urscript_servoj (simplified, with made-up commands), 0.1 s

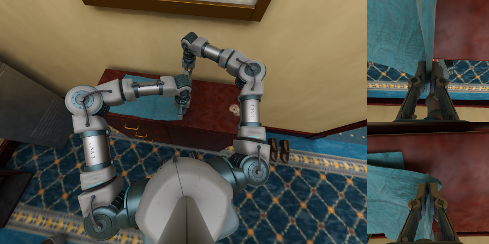R joints 110 27 -110 65 -73 85 -120, 629 -205 961, 0 0 -100, -41 -91 0, 4. L joints 115 2 -101 96 109 -78 65, 395 -101 965, 0 -1 -100, -42 -91 1, 6. Torso joints 300. Base. Head -16 68. Camera 94 -18 1577, 36 -10 -93, -28 -96 0
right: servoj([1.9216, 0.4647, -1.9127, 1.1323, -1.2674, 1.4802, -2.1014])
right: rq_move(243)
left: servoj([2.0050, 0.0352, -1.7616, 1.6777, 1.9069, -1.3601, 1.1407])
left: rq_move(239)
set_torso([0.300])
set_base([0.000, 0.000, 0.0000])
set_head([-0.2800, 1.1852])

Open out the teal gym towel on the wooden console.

right: servoj([1.9211, 0.4607, -1.9129, 1.1287, -1.2673, 1.4817, -2.1015])
right: rq_move(244)
left: servoj([2.0047, 0.0395, -1.7617, 1.6808, 1.9065, -1.3586, 1.1410])
left: rq_move(244)
set_base([-0.026, -0.052, -0.0001])
